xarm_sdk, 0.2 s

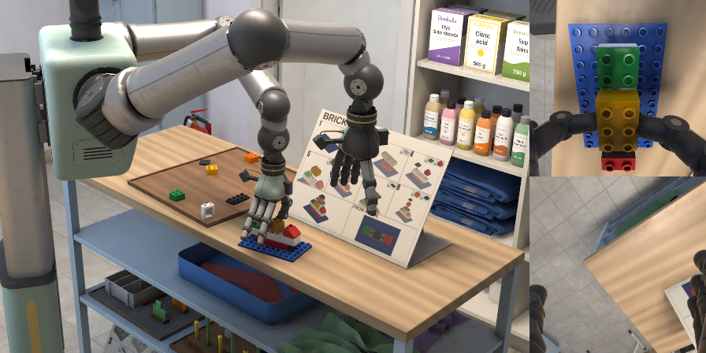R 550 -303 1142, 0 0 -100, 0 100 0, 126, tips 0 -75 145, 23 74 147, 0 74 147, -23 74 147. L 473 29 915, 0 -1 -100, 80 60 0, 26, tips 0 23 128, 23 -87 141, 0 -21 130, -23 -82 144. Base. Camera -65 -1720 1835, 26 88 -39, 96 -28 1
right.set_servo_cartesian([550.4, -303.1, 1142.2, 179.9, -0.1, 180.0])
right.set_gripper_position(850)
right.move_thumb(0.0, -75.3, 145.1)
right.move_index(23.0, 73.6, 146.7)
right.move_middle(0.0, 73.6, 146.7)
right.move_ring(-23.0, 73.6, 146.7)
left.set_servo_cartesian([473.2, 28.5, 915.2, -179.8, 0.3, 126.6])
left.set_gripper_position(177)
left.move_thumb(0.0, 22.9, 128.4)
left.move_index(23.0, -86.8, 141.4)
left.move_middle(0.0, -21.1, 129.8)
left.move_ring(-23.0, -81.7, 143.9)
base.move(0.0, 0.0, 0.0)

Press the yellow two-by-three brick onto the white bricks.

right.set_servo_cartesian([550.0, -302.8, 1142.5, 180.0, 0.0, 180.0])
left.set_servo_cartesian([472.4, 30.0, 913.8, -179.9, 0.5, 126.5])
left.set_gripper_position(77)
left.move_thumb(0.0, 11.4, 123.0)
left.move_index(23.0, -89.1, 139.8)
left.move_middle(0.0, -2.1, 120.2)
left.move_ring(-23.0, -81.5, 144.1)
